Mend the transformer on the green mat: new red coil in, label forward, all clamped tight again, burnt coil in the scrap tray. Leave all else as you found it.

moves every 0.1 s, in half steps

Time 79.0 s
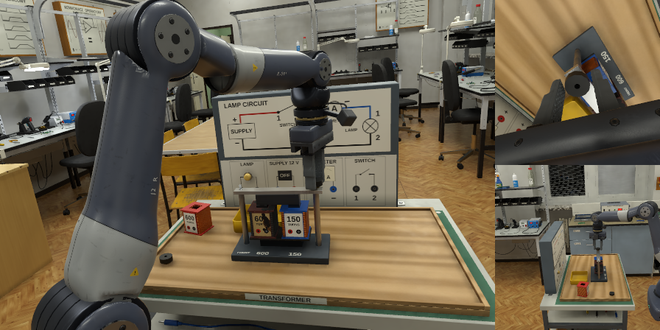C516 R530565434500600501438501422036e472490374

R499500499500614500500
R499498499500612500500
R500498497501614501500
R501500499501614501500
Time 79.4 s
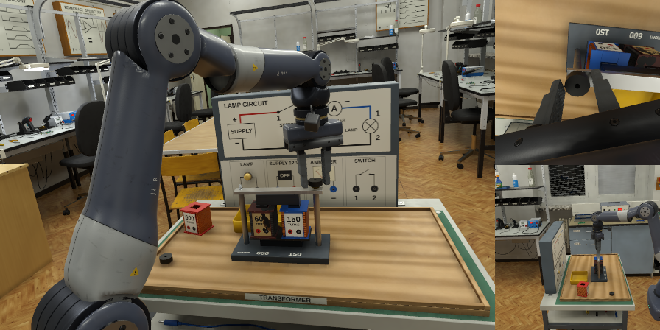C516 R530565434500600501400500496036e472490374

R500500500500612500500
R499498499500614500500
R499498499500614500500
R499498499500612500500
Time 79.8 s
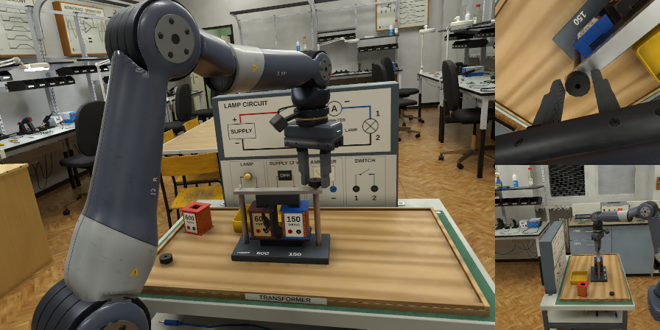C516 R530565434500600501431500572036e472490374

R500500500500612500500
R500500497500612500500
R500500497501614501500
R499498499501612501500
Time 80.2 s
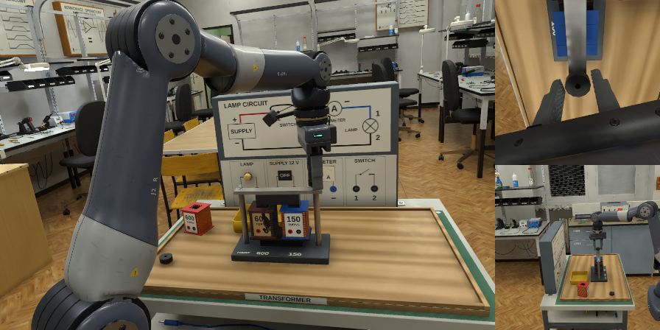C516 R530565434500600501508499600036e472490374

R500498500500612500500
R500498500500612500500
R499500499500606500500
R499500499500566500500
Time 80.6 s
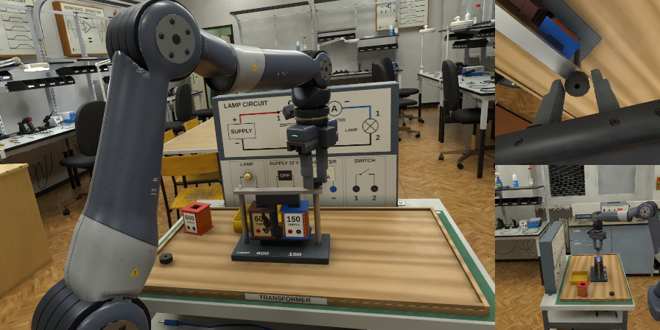C516 R530565434500600501578500562036e472490374

R499500499500524500500
hold
hold
R501498499500494500464
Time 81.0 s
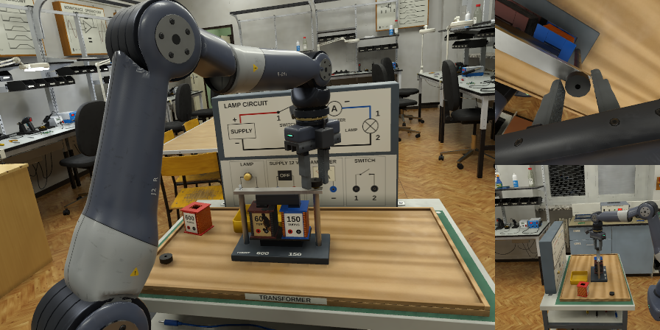C516 R530565434500600501585500553036e472490374

R501498499500482500500
R499498499500444500500
R500498500501408499500
R499500499501390499500
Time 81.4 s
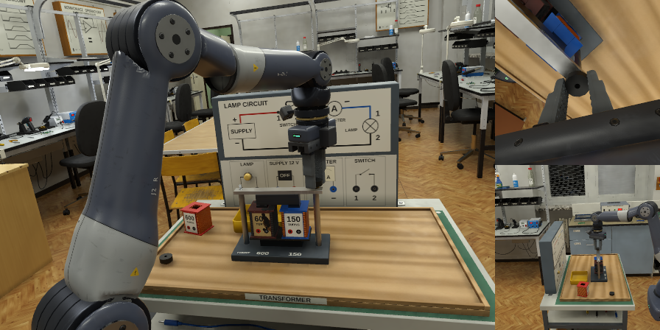C516 R530565434500600501558499582027e472490374

R499500499500388500500
R499500499500386500500
R499500499501386499500
R499500499500388500500
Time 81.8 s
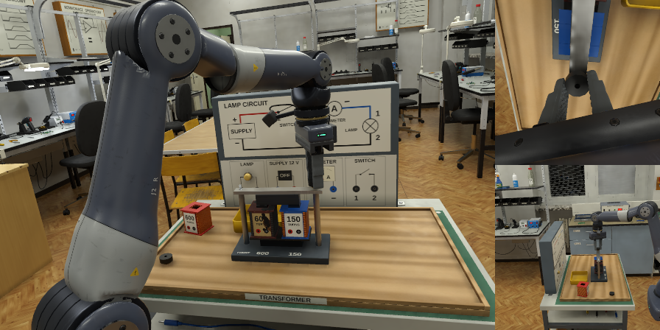C516 R530565434500600501476499597027e472490374

R499500499500388500500
R499500499500386500500
R499500499500386500500
R499500499500386500500
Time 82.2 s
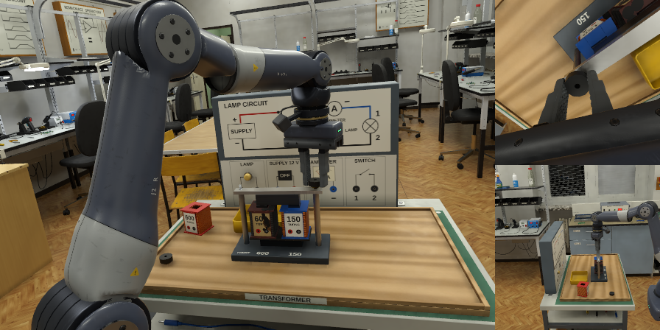C516 R530565434500600501412500547027e472490374

R499500499500388500500
R500500497500386500500
R500500497500388500500
R500500497501388499500
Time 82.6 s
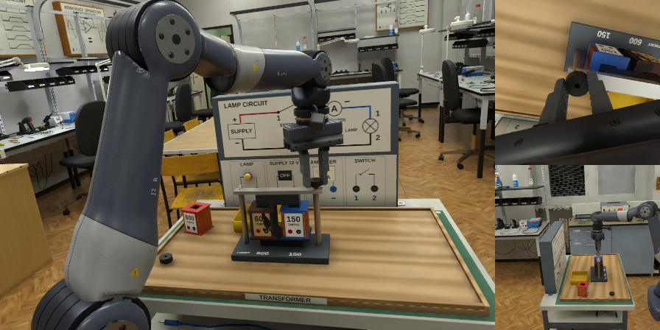C516 R530565434500600501406500465027e472490374

R500500497501386499500
R500500497500386500500
R500498497500386500500
R500498500501388499500
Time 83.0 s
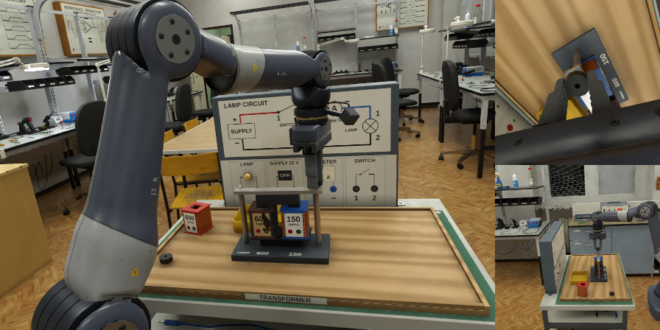C516 R530565434500600501465500406027e472490374

R500496500501388499500
R499496499500386500500
R500496497500394500500
R501498499500434500500
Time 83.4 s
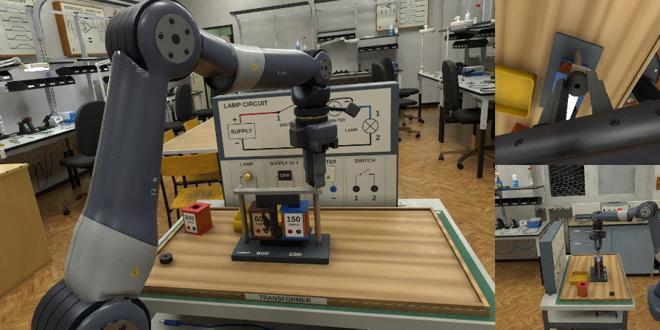C516 R530564434500600501544501410027e472490374

R500498500500476500500
hold
hold
R500486497501502499500
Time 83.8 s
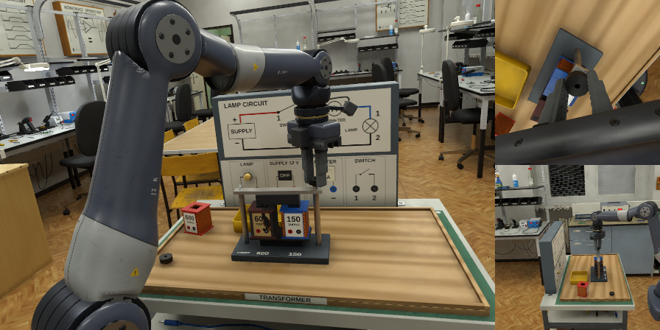C516 R530564434500600501554501416027e472490374

R502470496501506499500
R510464493500516500500
R523470489500526500500
R543500484500542500500
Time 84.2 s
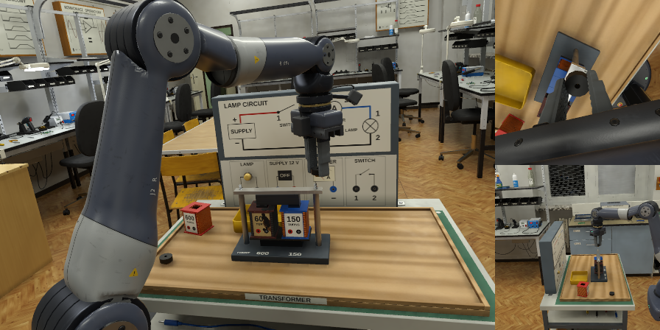C516 R533558433500600501544501410027e473490374

R556532480500558500500
R557562479500570500500
R551582479500582500500
R540592484500586500500
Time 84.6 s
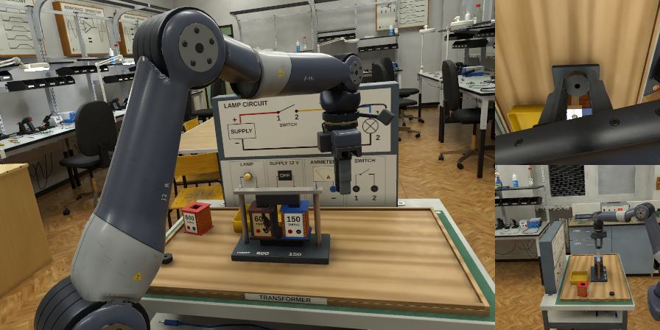C516 R545570429500600501493501400027e481494376

R531596487500588500500
R523596489501584499500
R516596493501576499500
R509586497500558500500
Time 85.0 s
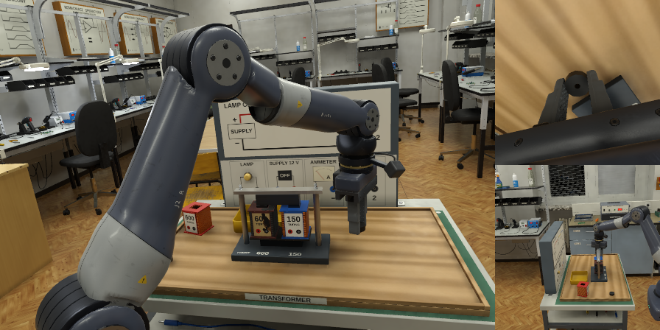C516 R550592427500600501436501423027e488499379

R504570499500538500500
R500544497500520500500
R499522499
R499508499
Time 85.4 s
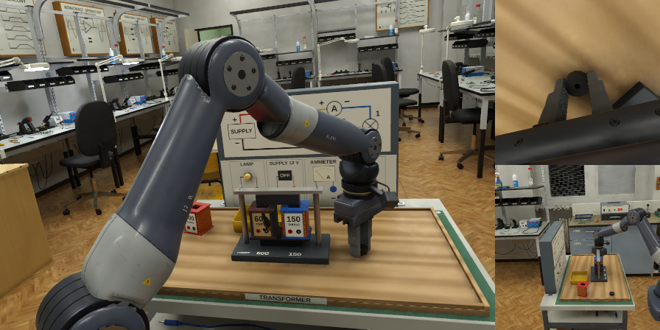C516 R551603427500600501423501436027e492502382

hold
hold
R499500499500500500516
hold
hold
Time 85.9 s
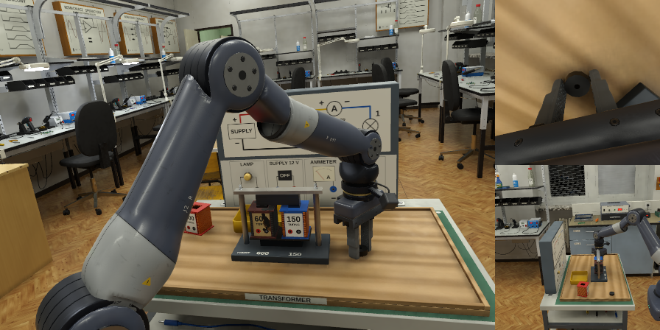C516 R551603427500600501423501436037e492503382

hold
hold
hold
R499486499
R499466499500498500500
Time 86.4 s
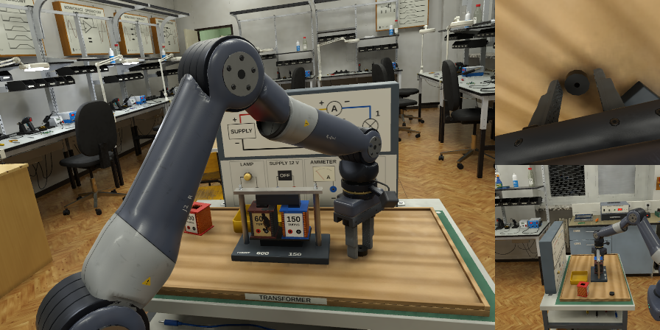C516 R551601427500600501423501436043e492502381

R497440500500492500503
R494418500500486500500
R486406502500480500500
R477402505500476500500
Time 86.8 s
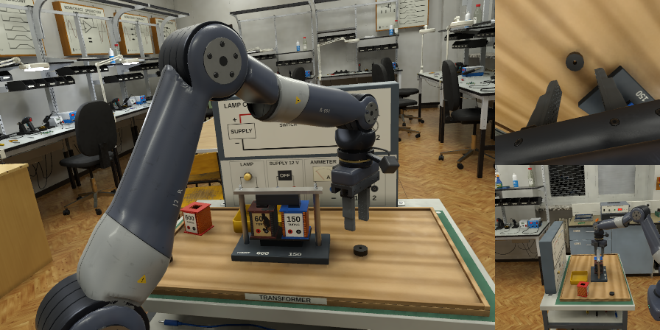C516 R549583427500600501431501427046e486498378

R467406509500472500500
R457414510500470500500
R444422514500470500500
R433430520500472500500
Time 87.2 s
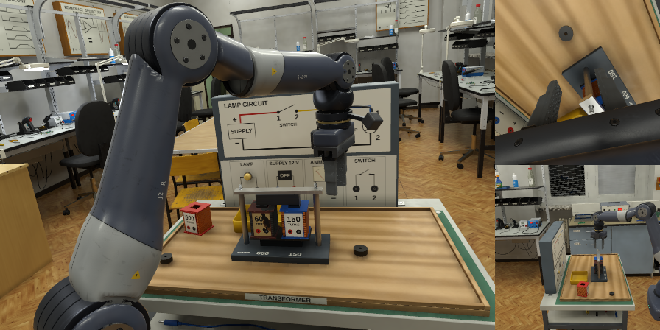C516 R539565430501600501449501414046e477492375

R424444522500472500500
R416460525500472500500
R412478526500472500500
R412496526500476500500
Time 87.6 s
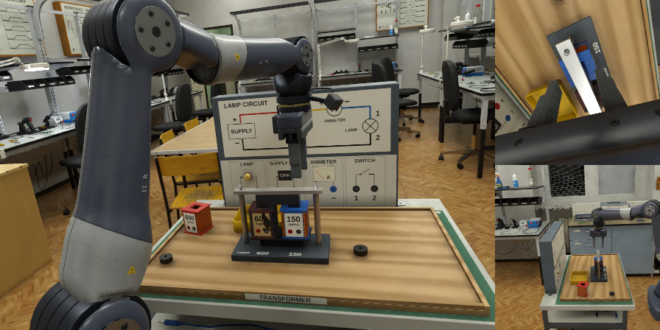C516 R520558436501600501468501405046e467488371

R424512522500480500500
R447522514501486501500
R473522506
R490510501
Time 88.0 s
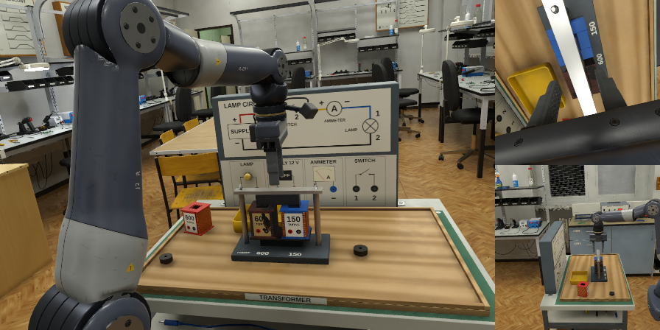C516 R510562439500600501476502403046e462486370

R500500500500500500500
hold
R500500500
R500508500500500500494
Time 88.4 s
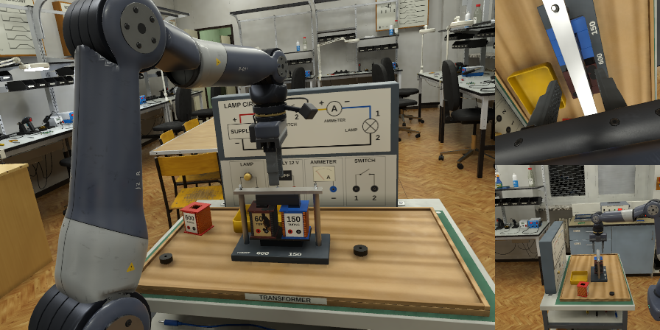C516 R510562439501600501476501403045e462486371

R500522500499500501500
R501536499
R501546499
R500542497
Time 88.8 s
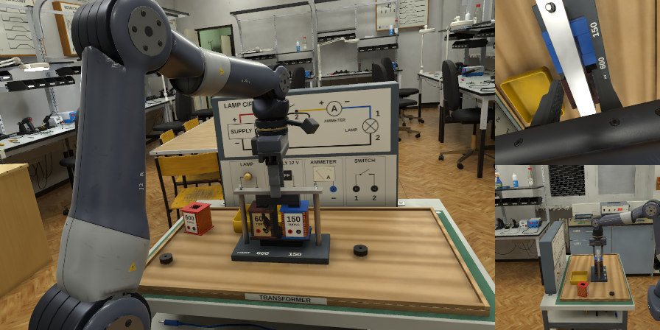C516 R510570439500600501476500403040e463487372

R499530499
R500516500
hold
hold
hold
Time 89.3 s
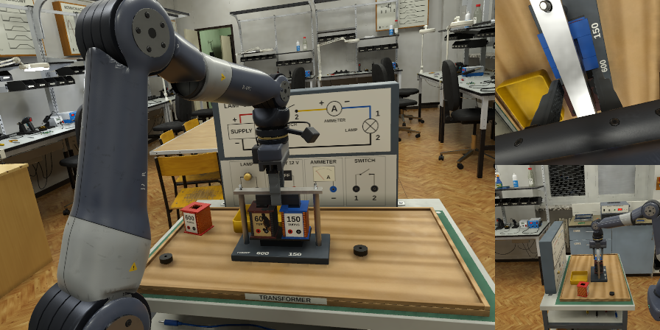C516 R510574439500600501476501403040e464487373

R500500497500500500460
hold
hold
R500498500
